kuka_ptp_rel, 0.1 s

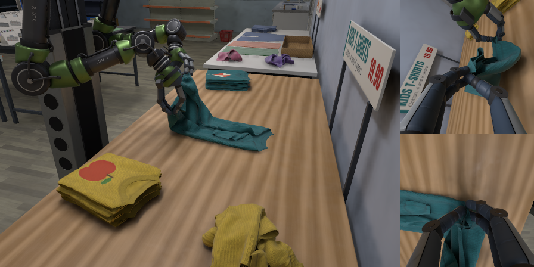R joints -34 -22 131 -22 -70 -150, 358 -89 111, 8 -1 -100, -99 -8 -8, 0, tips 0 -11 146, 12 6 147, -12 5 148. L joints 7 -31 136 38 -97 -36, 362 77 199, 62 -73 -29, -48 -5 -88, 0, tips 0 2 144, 12 -4 147, -12 -3 146. Torso joints 672. Base. Camera 716 -988 504, -24 86 -45, 96 28 0

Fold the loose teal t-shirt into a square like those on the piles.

R: PTP_REL {A1 -0.03, A2 0.31, A3 1.91, A4 0.14, A5 -1.60, A6 -0.30}
